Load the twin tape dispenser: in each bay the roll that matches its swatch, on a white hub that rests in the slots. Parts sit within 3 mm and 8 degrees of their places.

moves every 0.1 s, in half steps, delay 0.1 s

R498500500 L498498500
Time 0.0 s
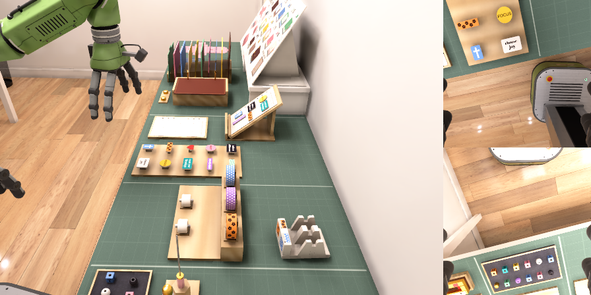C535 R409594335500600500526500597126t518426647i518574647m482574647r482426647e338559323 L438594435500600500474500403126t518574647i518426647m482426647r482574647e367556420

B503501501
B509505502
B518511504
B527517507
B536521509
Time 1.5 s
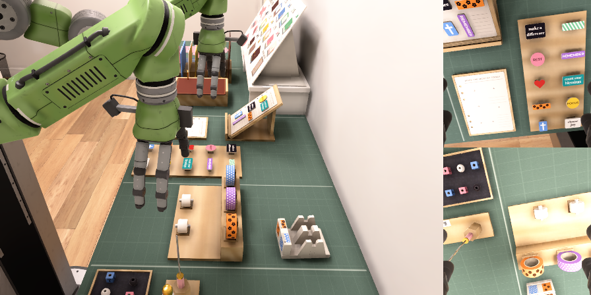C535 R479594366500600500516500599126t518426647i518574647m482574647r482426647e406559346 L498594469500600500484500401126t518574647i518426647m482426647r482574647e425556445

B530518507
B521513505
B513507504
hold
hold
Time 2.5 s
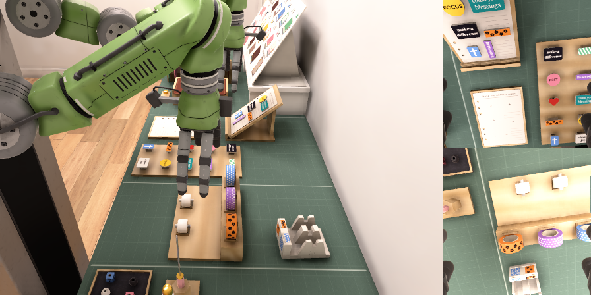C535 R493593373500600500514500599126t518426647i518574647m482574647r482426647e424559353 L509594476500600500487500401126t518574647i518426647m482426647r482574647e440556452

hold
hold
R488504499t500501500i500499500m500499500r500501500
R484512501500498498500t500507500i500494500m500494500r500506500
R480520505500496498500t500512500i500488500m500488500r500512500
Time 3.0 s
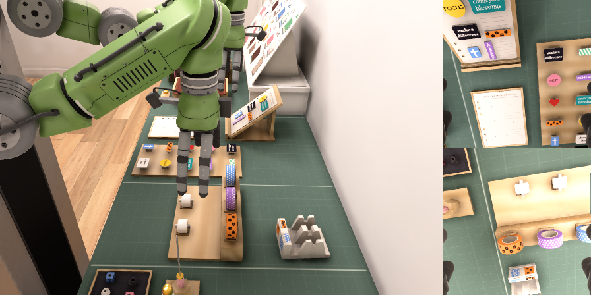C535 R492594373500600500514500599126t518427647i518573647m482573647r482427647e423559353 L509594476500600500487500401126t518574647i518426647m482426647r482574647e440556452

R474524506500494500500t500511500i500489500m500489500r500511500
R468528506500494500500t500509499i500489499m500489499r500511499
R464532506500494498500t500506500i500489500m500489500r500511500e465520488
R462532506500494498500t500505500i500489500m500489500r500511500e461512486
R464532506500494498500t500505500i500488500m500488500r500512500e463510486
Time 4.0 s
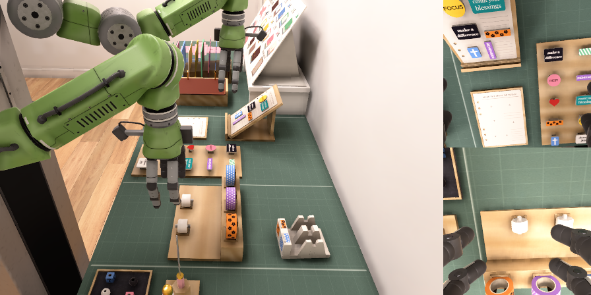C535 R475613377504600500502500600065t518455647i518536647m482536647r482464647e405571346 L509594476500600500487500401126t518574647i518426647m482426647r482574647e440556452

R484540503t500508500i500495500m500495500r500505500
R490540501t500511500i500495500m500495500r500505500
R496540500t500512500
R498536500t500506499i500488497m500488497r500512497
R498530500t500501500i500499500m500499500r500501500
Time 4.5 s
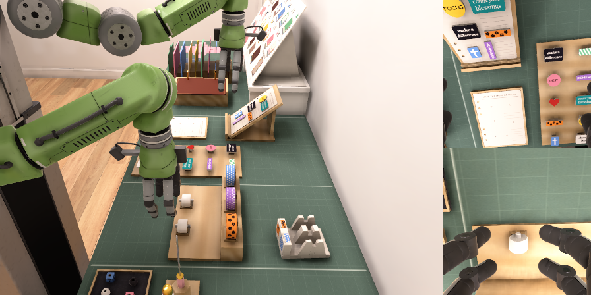C535 R473623378504600500501500600043t518470647i518528647m482528647r482472647e403576345 L509594476500600500487500401126t518574647i518426647m482426647r482574647e440556452

R498522500t500503499i500497499m500497499r500503499
R498514500t500502500i500504501m500504501r500496501
Rt500502500
R498502500
hold
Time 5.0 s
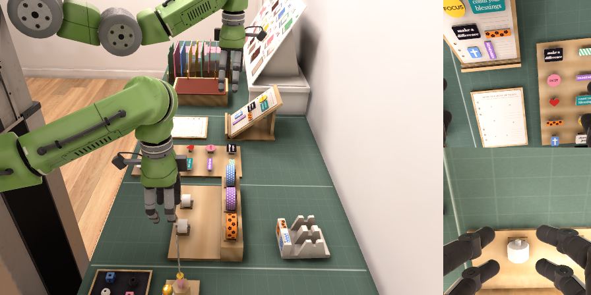C535 R473628378504600500501500600038t518472646i518526646m482526646r482474646e402578344 L509594476500600500487500401126t518574647i518426647m482426647r482574647e440556452

hold
hold
hold
R498498498
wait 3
R502518500
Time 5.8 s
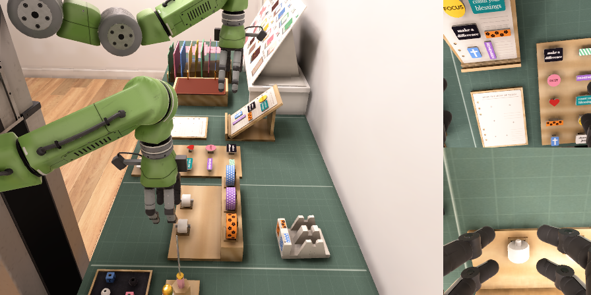C535 R473628378504600500501500600039t518472646i518527646m482527646r482473646e402578344 L509594476500600500487500401126t518574647i518426647m482426647r482574647e440556452

R508538502500498500500
R510540501
R506536500500500500500
R504534500
R502530500
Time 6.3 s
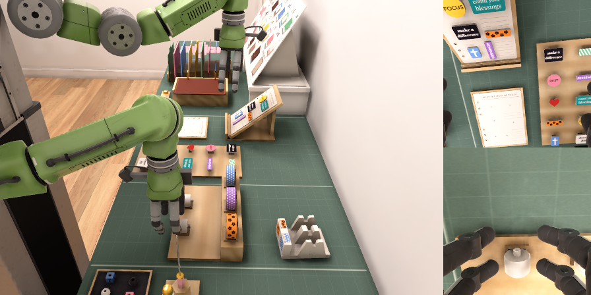C535 R475637378503600500501500600039t518472646i518527646m482527646r482473646e404580345 L509594476500600500487500401126t518574647i518426647m482426647r482574647e440556452

R498516498
hold
hold
Rt500502500i500498500m500498500r500502500
R500500500t500504500i500495500m500495500r500505500
Rt500504500
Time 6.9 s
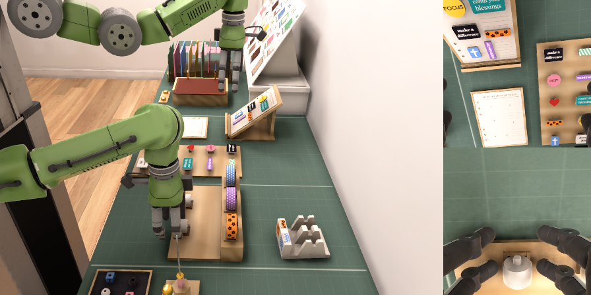C535 R475640378503600500501500600038t518473646i518527646m482527646r482473646e404581345 L509594476500600500487500401126t518574647i518426647m482426647r482574647e440556452

Rt500504500i500495500m500495500r500505500
Rt500501500i500499500m500499500r500501500
Rt500505499i500492498m500492498r500509498
Rt500510496i500484494m500484494r500517494
Rt500513495i500481492m500479492r500521492
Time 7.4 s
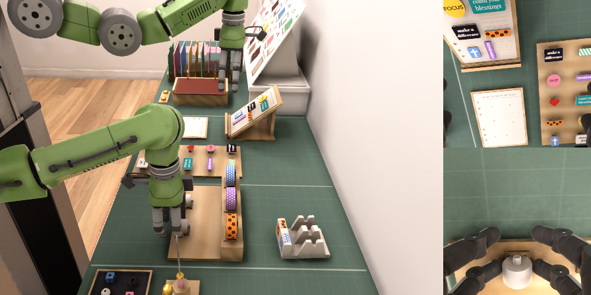C535 R475640378503600500501500600027t518478646i518520646m482522646r482478647e404581345 L509594476500600500487500401126t518574647i518426647m482426647r482574647e440556452

Rt500508497i500489495m500482493r500517493
Rt500493504i500512505m500500501r500500501
Rr500499501
hold
Rr500501500
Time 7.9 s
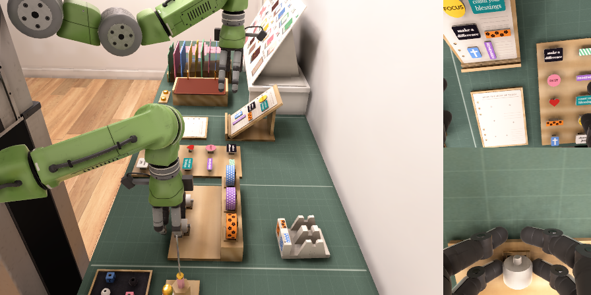C535 R475640378503600500501500600017t518482646i518515645m482522647r482478647e404581345 L509594476500600500487500401126t518574647i518426647m482426647r482574647e440556452

R498498500m500498500
R498492500r500502500
R502486498
R518486499m500497499r500503499
R538490500
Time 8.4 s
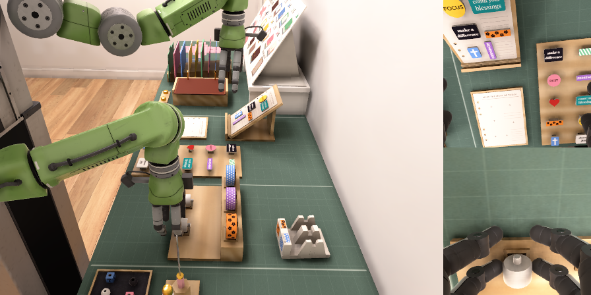C535 R476639378503600500501500600025t518480647i518520646m482522647r482478647e404581345 L509594476500600500487500401126t518574647i518426647m482426647r482574647e440556452

R554496499r500503499
R560502500m500497499r500503499
R548510499
R534512498r500504499
R520508499m500496499
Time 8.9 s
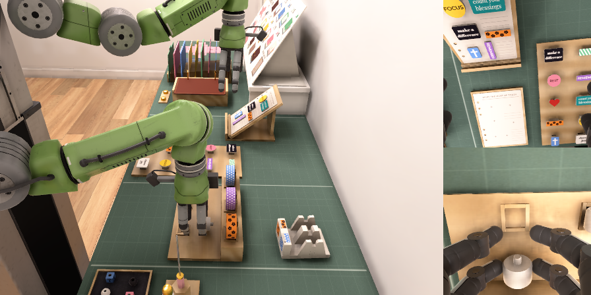C535 R489639378503600500501500600025t518479647i518520647m482522647r482478647e415582350 L509594476500600500487500401126t518574647i518426647m482426647r482574647e440556452

R510502501t500498500i500503500m500499499r500501499
R504500500t500493500i500507500m500504499r500496499
Rt500494500m500505499r500495499
Rm500505499r500495500
Rm500503500
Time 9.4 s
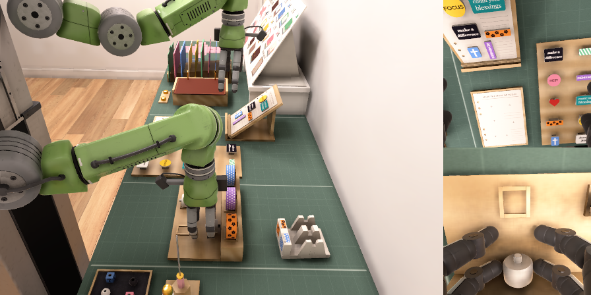C535 R493640378503600500501500600035t518474647i518525647m482524646r482476646e418582351 L509594476500600500487500401126t518574647i518426647m482426647r482574647e440556452

hold
hold
hold
R484500499
R472500498t500504499i500497500m500498500r500502500
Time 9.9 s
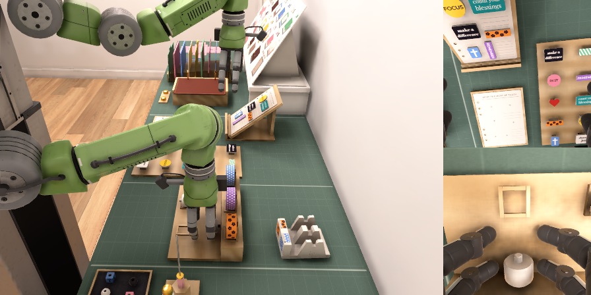C535 R492640378503600500501500600038t518473647i518527647m482527646r482473646e418582351 L509594476500600500487500401126t518574647i518426647m482426647r482574647e440556452

R472498500t500506499i500495500m500496500r500504500
R480498503t500505500r500504500
R488498501t500504500i500495500m500496500r500504500
Rm500496500r500504500
Rt500502499i500496499r500504499
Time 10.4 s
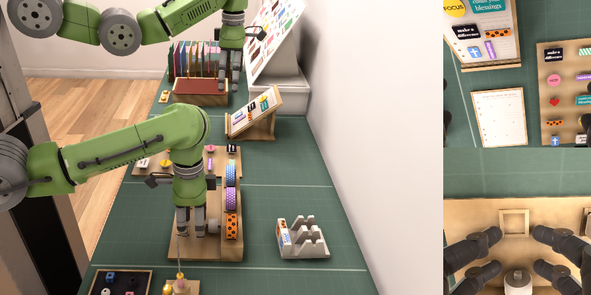C535 R487640378504600500501500600026t518479646i518521647m482523646r482477646e414582350 L509594476500600500487500401126t518574647i518426647m482426647r482574647e440556452

Rt500506498i500491497m500492498r500509498
Rt500504500i500496500m500497500r500503500
Ri500498501m500497501r500502501
Rt500498501i500502501m500501501r500499501
Rt500503499i500495498m500494498r500506498
Rt500499500i500499500m500499500r500501500
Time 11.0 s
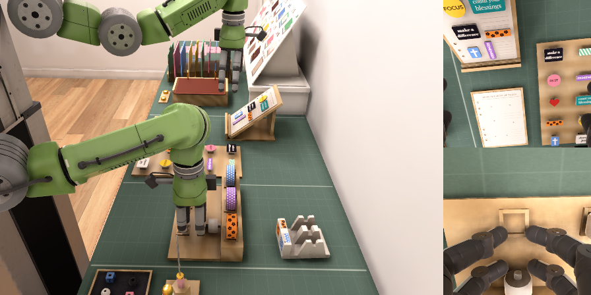C535 R487640378503600500501500600016t518484646i518516646m482517646r482483646e414582350 L509594476500600500487500401126t518574647i518426647m482426647r482574647e440556452

Rt500503499i500495499m500495499r500504499
Rt500505499i500492498m500492498r500507498
Rt500508497i500489496m500489496r500511496
R504500500t500498501i500502501m500501501r500498501
R508500498t500495502i500508503m500507503r500493503
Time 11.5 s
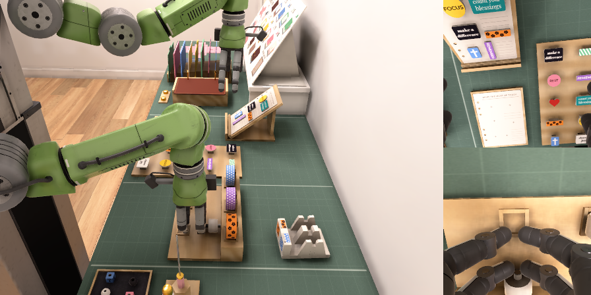C535 R487640378503600500501500600002t518489644i518507644m482508644r482491644e414582350 L509594476500600500487500401126t518574647i518426647m482426647r482574647e440556452

R508498498
R504498500
R502500500
hold
Rm500501500
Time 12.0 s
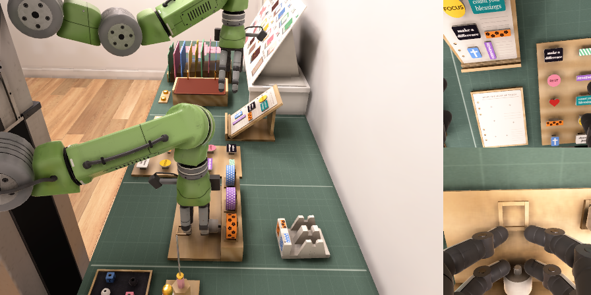C535 R489640378503600500501500600015t518484646i518515646m482515646r482485646e415582350 L509594476500600500487500401126t518574647i518426647m482426647r482574647e440556452

Rt500502500i500498500m500498500r500502500
Rt500504500i500495500m500495500r500504500
Rt500504500r500505500
Rt500504500i500495500m500495500r500505500
Rt500504500i500495500m500495500r500505500
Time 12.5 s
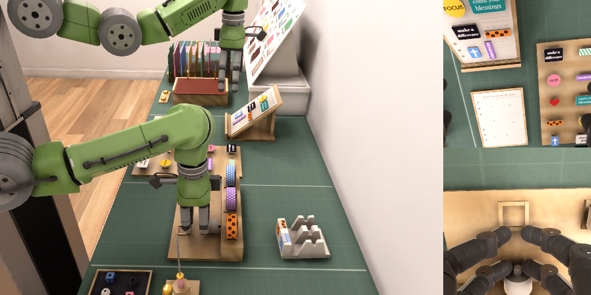C535 R489640378503600500501500600007t518488646i518511647m482512647r482487647e415582350 L509594476500600500487500401126t518574647i518426647m482426647r482574647e440556452

Rt500504500i500495500m500494500r500506500
Rt500504500i500495500m500499499r500501499
Rt500504500r500501499
Rt500502499i500496498m500493497r500507497
Rt500502498i500495497m500491497r500508497
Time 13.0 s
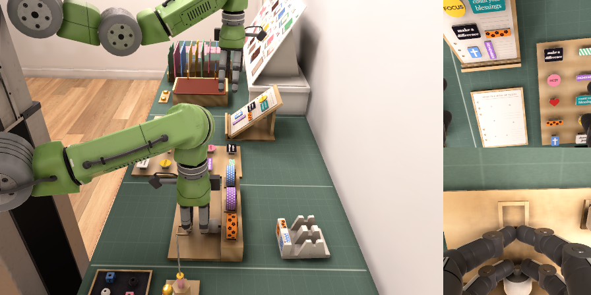C535 R489640378503600500501500600000t518493647i518506647m482511647r482489647e415582350 L509594476500600500487500401126t518574647i518426647m482426647r482574647e440556452

hold
Ri500496498
hold
R498496498
R494492498500500498500
R490484497
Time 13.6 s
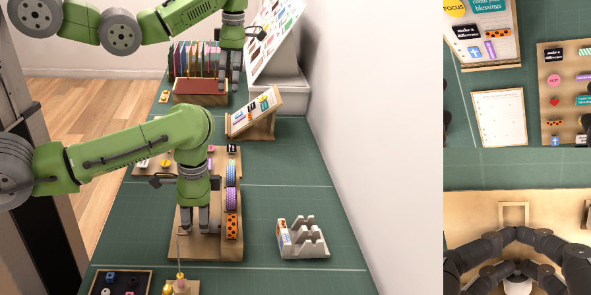C535 R489640378503600500501500600000t518492646i518505646m482510647r482490647e415582350 L509594476500600500487500401126t518574647i518426647m482426647r482574647e440556452

R491474489500500496500
R493464478500500494500
R498460468500500494500
R500464464500500494500e484486495
R504476464e490488497
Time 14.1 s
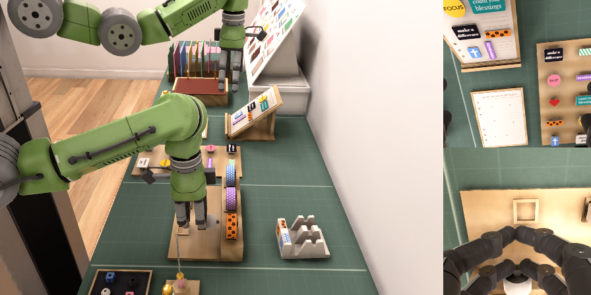C535 R488633374508600500501500600000t518492646i518505646m482509647r482490647e411581349 L509594476500600500487500401126t518574647i518426647m482426647r482574647e440556452

R508488468e498494500
R505494480e502498502
Re500500500
hold
hold
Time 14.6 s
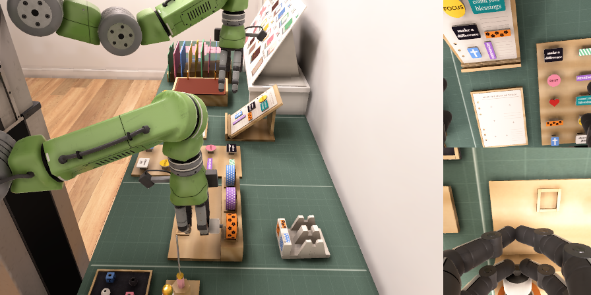C535 R490629368509600500501499600000t518492646i518505646m482509647r482490647e410579349 L509594476500600500487500401126t518574647i518426647m482426647r482574647e440556452

R504498500
R512500503
R512500501
R508500500
R508498500
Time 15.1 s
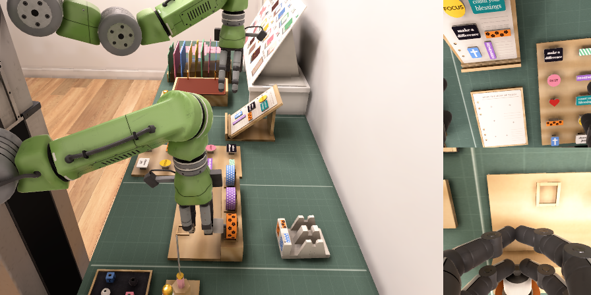C535 R492629368509600500501500600000t518492646i518505646m482509647r482490647e412579349 L509594476500600500487500401126t518574647i518426647m482426647r482574647e440556452

R510498499
R510498499t500502499
R512500499
R514500499
R514498499
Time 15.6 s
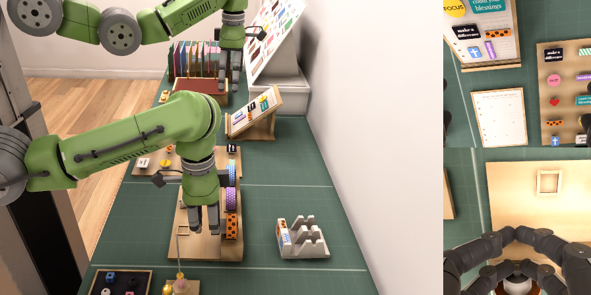C535 R495629368509600500501500600000t518492646i518505646m482509647r482490647e415579350 L509594476500600500487500401126t518574647i518426647m482426647r482574647e440556452

R512498501
R510498501i500498499m500493498r500507498
Rt500494500i500506500m500501499r500499499
Rt500481501i500521501m500516500r500485500
Rt500473501i500530501m500526500r500475500
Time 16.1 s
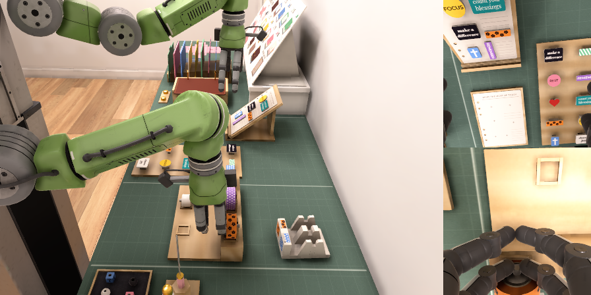C535 R498629368509600500501500600003t518489646i518508646m482510647r482489647e418579351 L509594476500600500487500401126t518574647i518426647m482426647r482574647e440556452

Rt500478500i500526500m500525500r500476500
Rt500488500
hold
hold
Ri500501500
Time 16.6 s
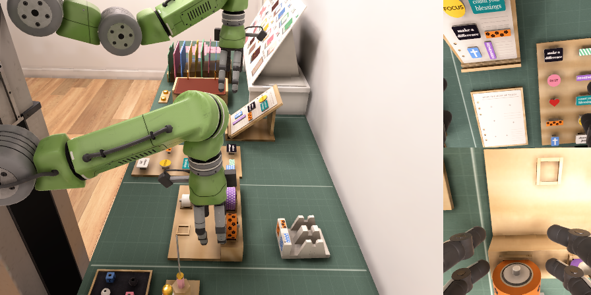C535 R498629368509600500501500600058t518463647i518537646m482537647r482463647e418579351 L509594476500600500487500401126t518574647i518426647m482426647r482574647e440556452

R498498500500500502500
R496498500500500504500
R498498498500500506500
R498498498500500506500
R496498500500500506500
R496498500500500506500
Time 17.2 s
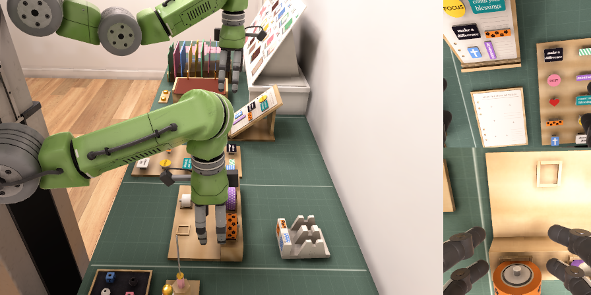C535 R498629368505600500501500600058t518463647i518537646m482537647r482463647e420578351 L509594476500600500487500401126t518574647i518426647m482426647r482574647e440556452

R498498500500500506500
R498498500500500506500
R508498498
R518498497
R522498497
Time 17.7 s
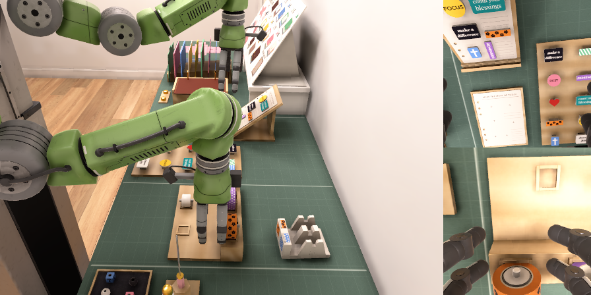C535 R498628368500600500501500600058t518463647i518537646m482537647r482463647e424577352 L509594476500600500487500401126t518574647i518426647m482426647r482574647e440556452

R520496499
R510498501
R502498500
hold
hold
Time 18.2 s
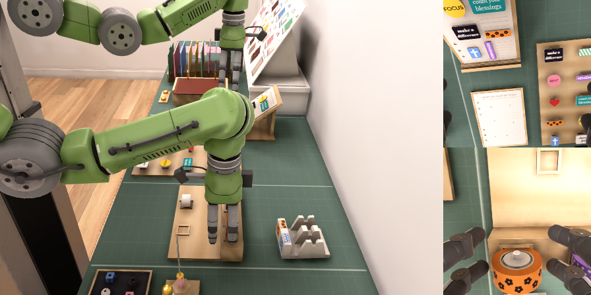C535 R503628368500600500501500600058t518463647i518537646m482537647r482463647e428577353 L509594476500600500487500401126t518574647i518426647m482426647r482574647e440556452

Rt500503500i500497500m500497500r500503500
Rt500505500i500495500m500495500r500505500
Rt500505500m500495500r500505500
Rt500504500i500495500m500495500r500505500
Rt500504499i500495499m500495499r500505499
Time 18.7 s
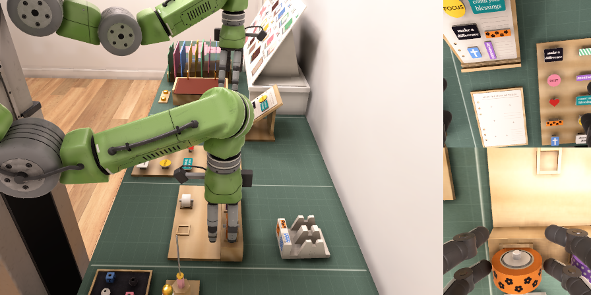C535 R503628368500600500501500600050t518467647i518533646m482533647r482467647e428577353 L509594476500600500487500401126t518574647i518426647m482426647r482574647e440556452

Rt500508498i500489498m500488498r500512498
R498496500t500511497i500485497m500483496r500517496
R496478500t500498500i500502501m500499500r500501500
R496458498500498500500m500499500r500501500
R496448498502488500500t500493502
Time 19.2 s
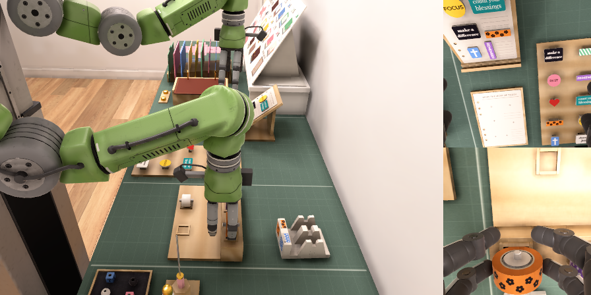C535 R503626368500600499501500600028t518477645i518521645m482531647r482469646e428576353 L509594476500600500487500401126t518574647i518426647m482426647r482574647e440556452

R500444496500476502500
R508448494500460502500r500503500
R520458495500448500500m500497500
R540480496500442500500
R556498499500442500500r500504500
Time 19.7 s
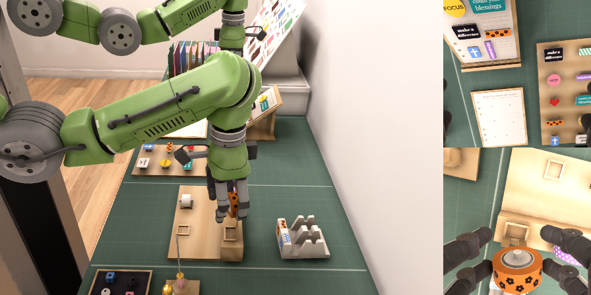C535 R505613367500600500472500596044t518470647i518530646m482532647r482468647e431569353 L509594476500600500487500401126t518574647i518426647m482426647r482574647e440556452

R564506502500442500500m500496499e558478507 Le500502500
R566508504500440498500
R568508506500440498500m500495499r500504499
R568510506500442498500
R568508506500442498500r500505499
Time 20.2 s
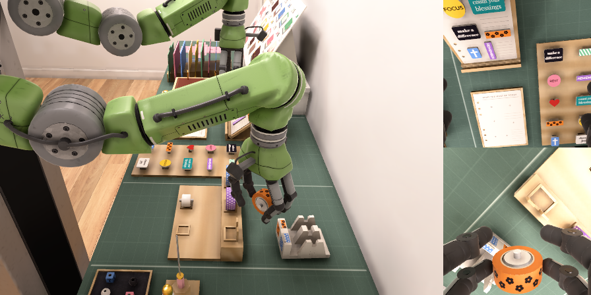C535 R522614368499600500425499566044t518470647i518530646m482531647r482469647e448563355 L509594476500600500487500401126t518574647i518426647m482426647r482574647e440556452

R570508506500440498500m500495499r500505499
R570508506502440496500
R570510508502442496500
R560516508500450498500m500494499r500506499
R546524507500458498500r500506498
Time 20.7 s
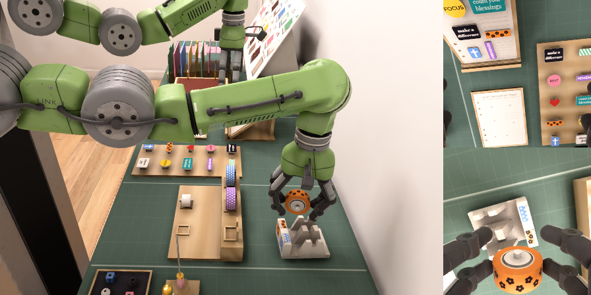C535 R542617370499600500401499516044t518470647i518530646m482531647r482469647e466556358 L509594476500600500487500401126t518574647i518426647m482426647r482574647e440556452

R526532504500476496500
R510532501
R502520500m500493498r500506499
R498504498500500498500
hold
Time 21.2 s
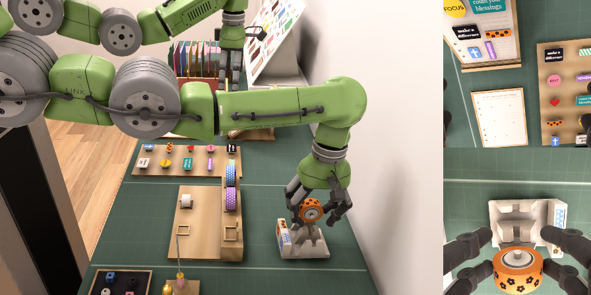C535 R549624371500600499400500496044t518470647i518530646m482531647r482469646e473554359 L509594476500600500487500401126t518574647i518426647m482426647r482574647e440556452

hold
Rm500493499r500507499
R500500500
R500506500
R500510500
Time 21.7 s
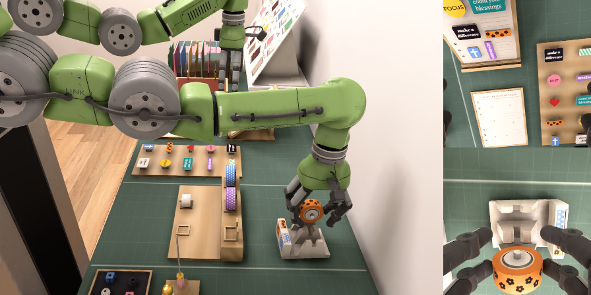C535 R549625371500600499400500496044t518470647i518530646m482531646r482469646e473554359 L509594476500600500487500401126t518574647i518426647m482426647r482574647e440556452

R500508500m500492499r500508499
R500502500
R498500500
R496502498
R496504498
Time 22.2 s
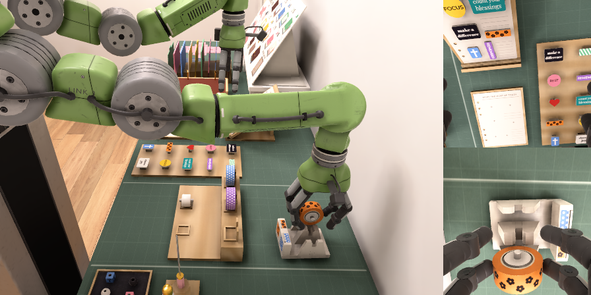C535 R550627371500600499400500496044t518470647i518530646m482531647r482469647e474554359 L509594476500600500487500401126t518574647i518426647m482426647r482574647e440556452

Rm500491498r500508499
R498500500
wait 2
R498500498r500509498
R498502496m500491498
R496504496
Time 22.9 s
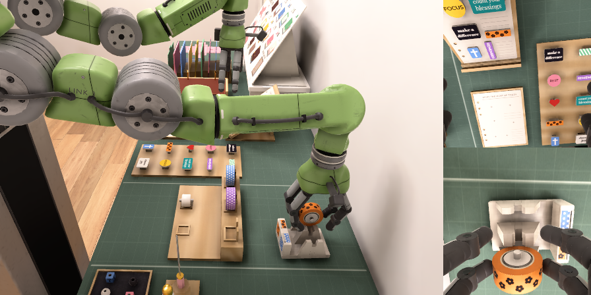C535 R550627371500600499400500496044t518470647i518530646m482531647r482469647e474555359 L509594476500600500487500401126t518574647i518426647m482426647r482574647e440556452

R496510498
R496516500r500509498
R496516500m500490498
R496518500
R498514498r500510498
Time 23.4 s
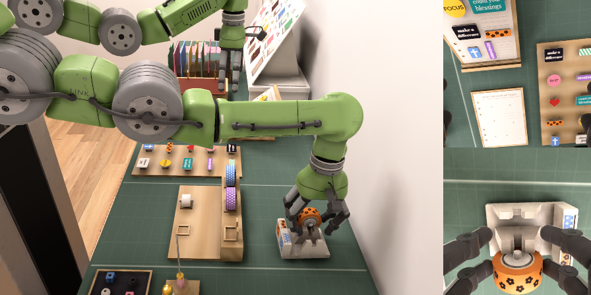C535 R549631371500600499400500496044t518470647i518530646m482531647r482469647e474556359 L509594476500600500487500401126t518574647i518426647m482426647r482574647e440556452

R498512498
R498508500
R496508500t500497500i500503500m500493498r500507498
Rt500493500i500507500m500498499r500502499
R498500498m500499499r500501499
